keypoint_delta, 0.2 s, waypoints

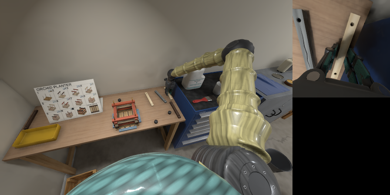R 231 760 801, 0 100 1, 97 0 25, 31. Base. Head -27 46. Camera 782, 0 72 69, 100 0 0

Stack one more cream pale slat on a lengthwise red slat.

R500500499530499508470500493
